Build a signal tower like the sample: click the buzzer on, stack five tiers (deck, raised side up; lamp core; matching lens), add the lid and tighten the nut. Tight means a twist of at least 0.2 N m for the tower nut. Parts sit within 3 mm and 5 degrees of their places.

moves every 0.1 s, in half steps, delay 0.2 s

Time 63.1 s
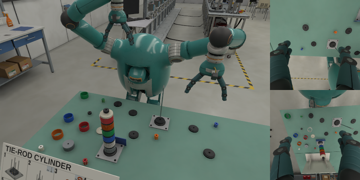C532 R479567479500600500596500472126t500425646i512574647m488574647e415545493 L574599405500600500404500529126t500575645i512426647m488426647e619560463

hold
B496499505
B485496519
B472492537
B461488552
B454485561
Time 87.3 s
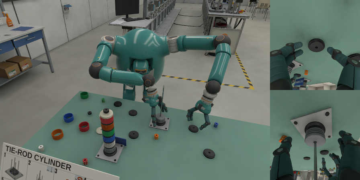C532 R539670450533593482550499586126t500425646i512573647m488574647e446611477 L587674437476596487550500413065t500542641i512460641m488460641e626578504

Rt500501500 L492520492t500499498i500501497m500501497
Rt500501500 L494522494t500496499i500504498m500504498
L498524498t500489497i500510496m500510496
L500520498t500504499i500498498m500498498
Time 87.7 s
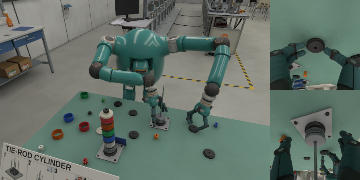C532 R539670450533593482550499586126t500425646i512574646m488574646e446611477 L586677435476596487550500413048t500532636i512467638m488467638e625580502

L502514500t500504500i500498499m500498499
L502514502t500505501
Lt500504499i500497499m500494500
L502508502i500497499m500493501
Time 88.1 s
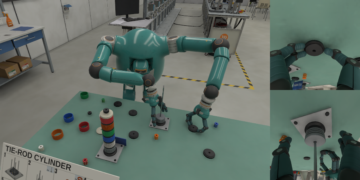C532 R539670450533593482550499586126t500425645i512574646m488574646e447611477 L585680435476596486550500413047t500533635i512467636m488470635e624582500

Li500496500m500492502
Li500497500m500492502
hold
Lm500493502
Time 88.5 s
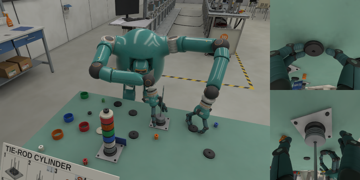C532 R539670450533593482550499586126t500425645i512574646m488574646e447611477 L586680435476596487550501413053t500536634i512464635m488467634e624582500

Lm500500501
R494492504t500509500i500491500m500491500 L502506502500500500500t500495495i500506496m500511495
R480476510t500513500i500488500m500488500 Lm500514495
R452468519t500512500i500489500m500489500 Li500506497m500506495
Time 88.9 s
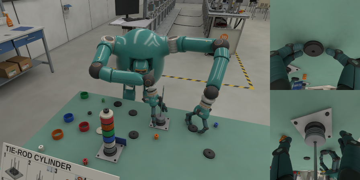C532 R539670450533593482550499586126t500425645i512574647m488574647e447611477 L585681435476596487550501413056t500536634i512464634m488462636e624582500

R419474530500502500500t500508500i500489500m500489500 L500500500t500501501i500504499m500498500
R390486518500510500500t500506500i500489500m500489500e392484522 Lt500503504i500505500
R378494489500520498500t500505500i500489500m500489500e389486532 L498498500t500500503i500501500m500501500
R371500465500526496500t500506500i500489500m500489500e389490542 Lt500497501i500501499
